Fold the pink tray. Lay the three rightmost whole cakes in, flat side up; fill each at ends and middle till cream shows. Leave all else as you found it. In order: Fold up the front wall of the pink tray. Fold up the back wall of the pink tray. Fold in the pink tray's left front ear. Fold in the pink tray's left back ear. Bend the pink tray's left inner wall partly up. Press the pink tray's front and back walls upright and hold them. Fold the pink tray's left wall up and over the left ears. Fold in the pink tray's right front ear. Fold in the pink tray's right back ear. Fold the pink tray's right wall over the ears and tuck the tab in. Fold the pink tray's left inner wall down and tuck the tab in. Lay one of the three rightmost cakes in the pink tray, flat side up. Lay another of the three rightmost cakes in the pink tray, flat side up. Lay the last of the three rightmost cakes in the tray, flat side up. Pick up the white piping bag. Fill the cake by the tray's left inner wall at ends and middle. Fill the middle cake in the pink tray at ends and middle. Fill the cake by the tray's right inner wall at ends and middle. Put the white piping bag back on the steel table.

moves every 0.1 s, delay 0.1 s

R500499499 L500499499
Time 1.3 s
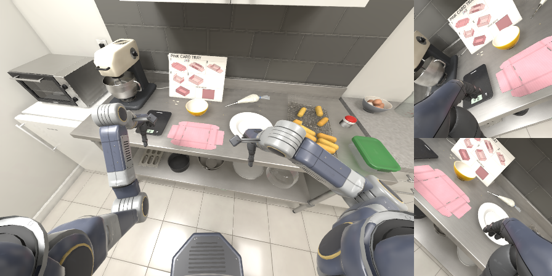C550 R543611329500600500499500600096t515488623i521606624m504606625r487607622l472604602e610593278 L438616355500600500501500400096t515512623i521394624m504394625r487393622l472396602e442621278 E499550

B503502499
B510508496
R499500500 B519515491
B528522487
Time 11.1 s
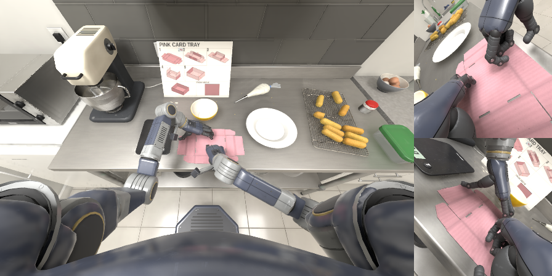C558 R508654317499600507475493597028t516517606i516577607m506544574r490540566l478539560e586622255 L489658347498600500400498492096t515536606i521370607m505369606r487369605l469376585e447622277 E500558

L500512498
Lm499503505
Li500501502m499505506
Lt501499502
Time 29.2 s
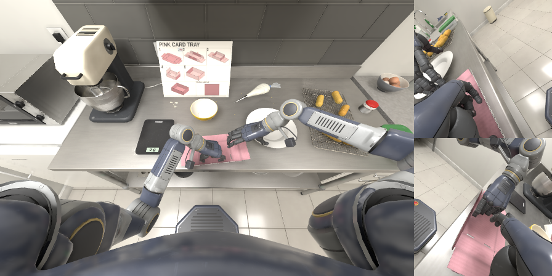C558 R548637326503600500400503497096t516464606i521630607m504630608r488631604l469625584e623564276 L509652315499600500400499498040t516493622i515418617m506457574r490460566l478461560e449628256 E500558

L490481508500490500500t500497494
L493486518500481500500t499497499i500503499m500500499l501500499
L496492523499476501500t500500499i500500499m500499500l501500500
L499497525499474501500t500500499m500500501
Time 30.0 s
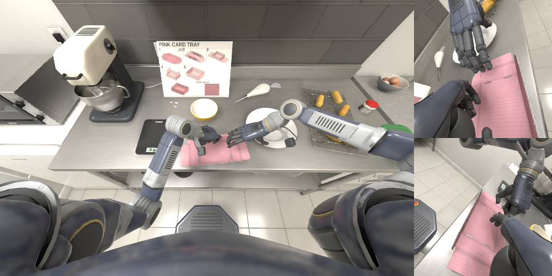C558 R548637326503600500400503497096t515464606i521630607m504630608r488631604l469625583e623564276 L505643331498600497417496445028t516483607i516424607m506456575r490460566l479461560e450627261 E500558

R472518489500494500500e489509518 L500499525500473501500
R465529487500493500500e483515524 L500500525500473501500
R473538490500495500500e484522518 L500502525500474501500
R489542495500498500500e488526507 L500504524500475501500
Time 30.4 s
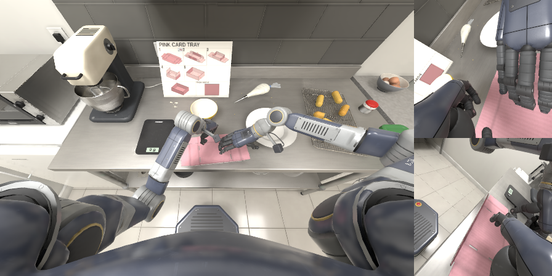C558 R537645322503600500401503488096t515464606i521630607m504630608r488631604l469625583e618568283 L506643342497600494446494416028t516483607i516424607m506456575r490460566l479461560e453626267 E500558

R498534498e492522501 L500508516500483501500
R500521499 L501513505500492500500
R501513498 L500510499
R500512498 L498504499
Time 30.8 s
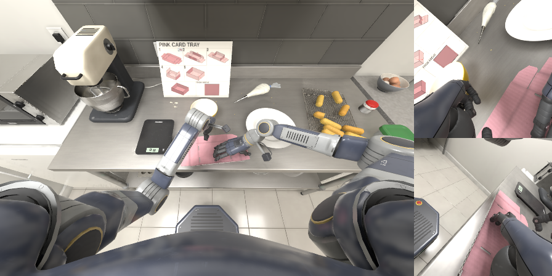C558 R534658322501600501401501486096t515464606i521631606m504633605r488631604l469625583e614577284 L506647350498600493469493405028t516483607i516424607m506456575r490460566l479461560e455624270 E500558

Ri500498501m500496504
Rt501501501m500496505
Ri500497501m500496505
Rt501501502m499496507
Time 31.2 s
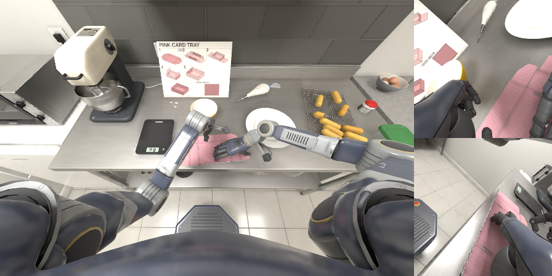C558 R534659322499600501401499487096t514463605i521631606m504632605r488631604l469625583e615579284 L506648350498600493469493405028t516483607i516424607m506456575r490460566l479461560e455625271 E500558

Ri499497502m499495507
R500511498
Rm499494507
Rt501502502m499494507
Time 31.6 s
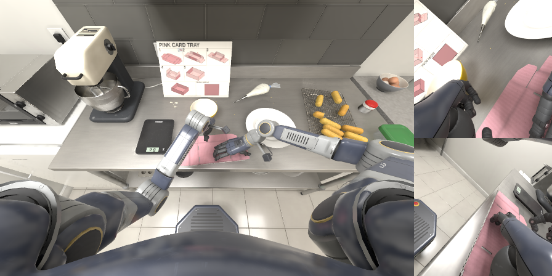C558 R534659322498600501401499487096t515463606i521629607m505632606r488631604l469625583e614579284 L506648350498600494469493405028t516483607i516424607m506456575r490460566l479461560e455625271 E500558

Ri500499501m499494507
Rm499493507 L498499501
hold
Ri500500501m498493507
Rm498492507 L499502500
Rt501502503 L499508500500501500500
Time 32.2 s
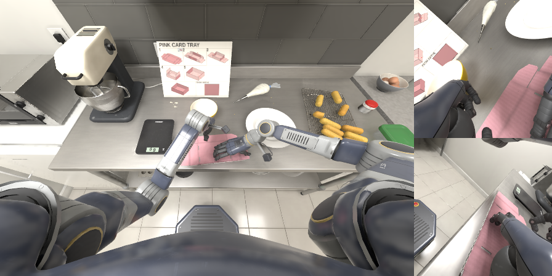C558 R534659322498600501401498487096t515463605i521629607m505632607r488631604l469625583e614579283 L506648350498600493469493405028t516483607i516424607m506456575r490460566l479461560e455624271 E500558

L498512500
L498513500500501500500
Rt500503503i500500499m498491507 L498513500500501500500
L499510500
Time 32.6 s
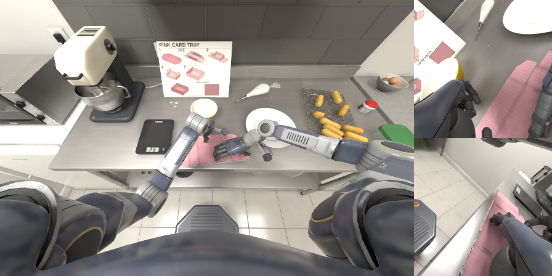C558 R534658322498600501401498486096t515463606i521629608m504632607r488631604l469625583e614579284 L506652350498600493468493405028t516483607i516424607m506456575r490460566l479461560e455625270 E500558

L499508500
L499509499
Rm498490507 L499509498
L499506497
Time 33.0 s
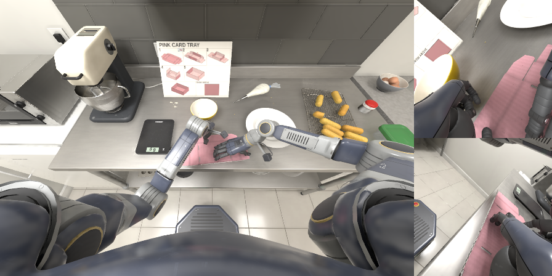C558 R534658322498600501401498486096t515463606i521629607m504632607r488631604l469625583e614579284 L506657350498600493468493406028t516483607i516424607m506456575r490460566l479461560e454625268 E500558

R501512499 L499503496
Rm498490508 L500502494
Rt501504503 L500501492499500500500
R500512500m498489508 L500501492497500501500i500500501
